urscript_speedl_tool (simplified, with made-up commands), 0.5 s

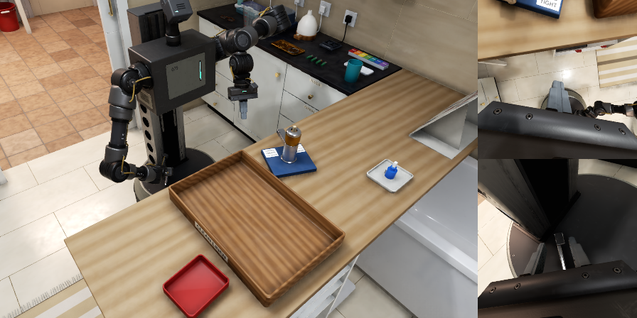R -353 1388 1412, 1 69 72, 100 0 -1, 44. L 59 803 1154, 10 95 -31, -96 0 -30, 0. Base. Camera 1728, 3 67 74, 100 -5 0

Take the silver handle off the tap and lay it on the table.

right: speedl(in_tool([-0.013, 0.004, 0.098, 0.08, 0.23, -0.06]), a=5)
right: rq_move(153)
left: speedl(in_tool([0.000, 0.000, -0.001, 0.00, 0.00, 0.00]), a=5)
left: rq_move(255)
set_base([0.000, 0.000, 0.000])
